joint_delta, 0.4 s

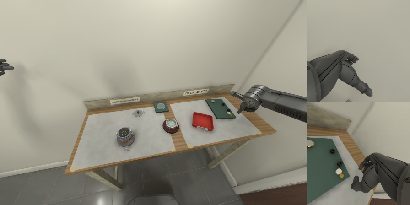R joints 112 74 -129 94 56 -68 90, 514 -521 66, 0 1 -100, 50 -86 -1, 12, tips 15 22 90, 14 56 91, 6 37 62, -8 34 55, -18 33 50. L joints 143 105 -114 108 -102 42 -89, 500 500 367, 79 -58 -22, -58 -81 3, 81, tips 13 10 103, 18 -89 104, 3 -90 105, -11 -90 102, -24 -88 86. Torso joints 684. Base. Camera 135 -3 519, 72 -2 -69, -3 -100 0

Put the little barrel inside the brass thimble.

R493495499493499504504499t500500500i500500500m500500500r500500499l500500500 B500500500
